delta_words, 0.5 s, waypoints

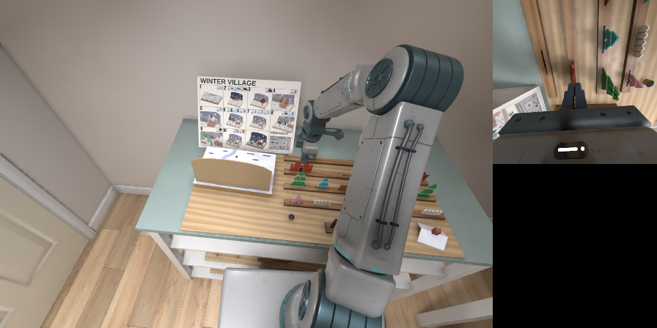R 217 647 562, 0 100 0, -10 0 -99, 2. Base. Camera 1542, 0 77 64, 100 0 0

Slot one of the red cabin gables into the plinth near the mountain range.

R left 23 up 40 away 3 cw 13 close 1 B500500500
